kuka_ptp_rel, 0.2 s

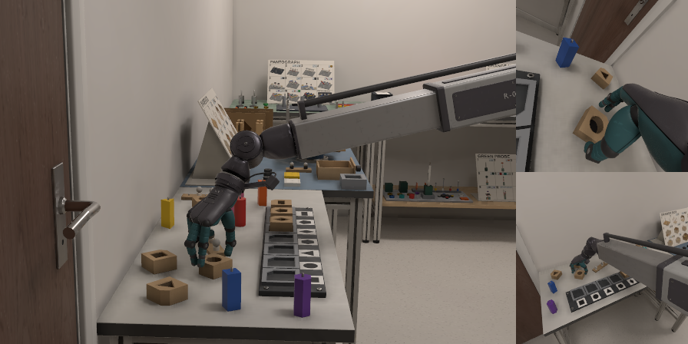R joints 3 77 281 31 -52 -57, 866 50 40, 0 -1 -100, 76 65 0, 68, tips 15 6 122, 24 89 123, 6 89 123, -8 31 78, -18 32 70. Torso joints 693. Base. Camera 933 1362 504, -12 -97 -22, -99 12 2

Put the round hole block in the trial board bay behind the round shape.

PTP_REL {A1 -0.02, A2 -0.62, A3 2.3, A4 0.25, A5 0.54, A6 -0.39}
GRIP(59.6)
SET_thumb({thumb_x 0.0, thumb_y 1.5, thumb_z 0.0})
SET_index({index_x 0.0, index_y -3.4, index_z -0.4})
SET_middle({middle_x 0.0, middle_y -2.0, middle_z 0.0})
